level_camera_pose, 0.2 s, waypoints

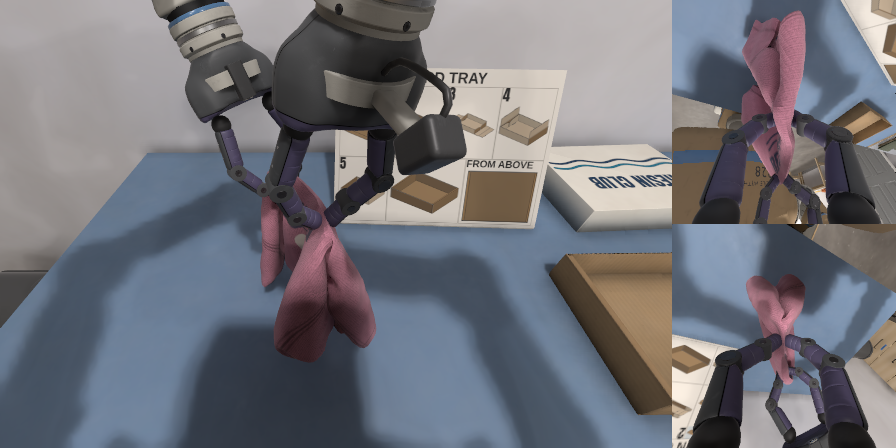R -12 176 185, -19 98 5, -92 -16 -35, 0, tips 0 -10 144, 0 7 144. L -64 217 282, 33 92 -20, 79 -15 60, 0, tips 0 10 144, 0 -7 143. Base. Head 0 45. Camera 1245, 0 71 70, 100 0 0
R497544296481598505408484465000t500500500i500500500 L484554321533592480579485560000t500500500i500500500 B500500500 E500500

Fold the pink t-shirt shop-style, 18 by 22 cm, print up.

R495544295479598506408482465000t500526484i500462472 L482553320526594480583488554000t500473483i500535475
